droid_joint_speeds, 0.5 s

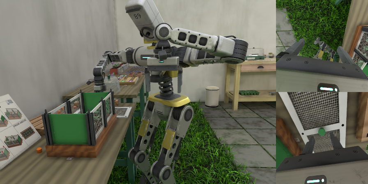R joints 87 90 -109 135 -106 74 91, 270 -332 88, 0 0 -100, -69 -72 0, 51. L joints 116 79 -96 115 -77 105 -113, 350 361 292, 0 0 -100, 50 -87 0, 110. Torso joints 396. Base. Camera 873 867 457, -60 -76 -23, -78 63 -5

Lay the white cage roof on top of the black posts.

[-0.04, -0.02, -0.02, -0.02, -0.04, -0.04, 0.02, 0.53, 0.00, 0.00, 0.00, 0.00, 0.00, 0.00, 0.00, 0.00, 0.000, 0.000, 0.000, 0.000]
